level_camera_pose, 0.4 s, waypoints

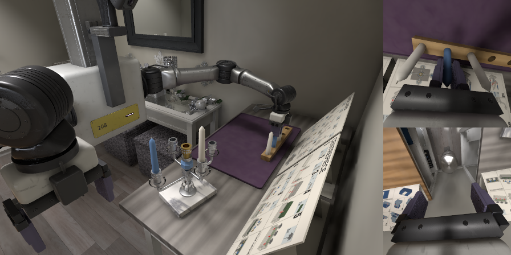R -183 261 219, 0 100 0, 62 0 79, 94. L 367 486 824, 0 100 0, 61 0 79, 18. Base. Camera 593, -1 48 88, 100 2 0
R454565305500600500562500579094 L592622456500600500561500579018 B500500500

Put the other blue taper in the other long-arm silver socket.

L592619456500600500561500579011
